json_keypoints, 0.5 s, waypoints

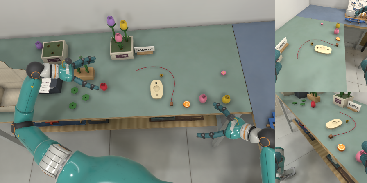R 428 -253 925, 23 83 -51, 97 -26 3, 126, tips 0 -75 146, 12 74 147, -12 74 147. L 473 268 991, 43 -79 -44, -87 -50 3, 126, tips 0 75 145, 12 -74 147, -12 -74 147. Base. Camera 27 -173 1908, 40 22 -89, 32 -94 -9
{"right": {"points": [400.3, -351.8, 986.2, 357.9, -233.9, 922.6, 499.1, -271.3, 927.0], "thumb": [0.0, -74.9, 145.6], "index": [11.5, 73.6, 146.7], "middle": [-11.5, 73.6, 146.7]}, "left": {"points": [420.7, 362.7, 1043.3, 409.4, 231.9, 993.3, 536.3, 304.3, 988.9], "thumb": [0.0, 75.1, 145.4], "index": [11.5, -74.1, 146.5], "middle": [-11.5, -74.1, 146.5]}, "base": [0.0, 0.0, 0.000]}

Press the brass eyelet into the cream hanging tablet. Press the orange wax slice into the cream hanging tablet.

{"right": {"points": [400.4, -351.1, 986.5, 357.9, -233.3, 922.9, 499.1, -270.6, 927.3]}, "left": {"points": [420.9, 363.6, 1043.0, 409.5, 232.7, 993.2, 536.4, 305.0, 988.6]}, "base": [97.5, 3.9, 0.066]}
